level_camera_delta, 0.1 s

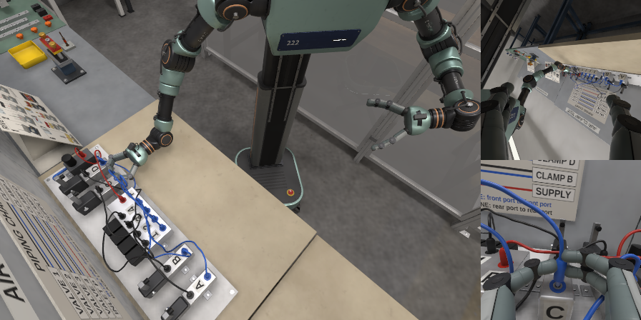R -457 868 444, -68 3 -73, -72 -16 67, 5, tips 0 -12 128, 12 9 130, -12 10 131. L 441 650 522, -93 35 12, 2 36 -93, 126, tips 0 75 145, 12 -74 147, -12 -74 147. Base. Camera 1780, 2 86 51, 100 -2 0

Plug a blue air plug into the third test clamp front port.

R500506499500500500495t500512493i500490494m500487492 L500500500 B500500500
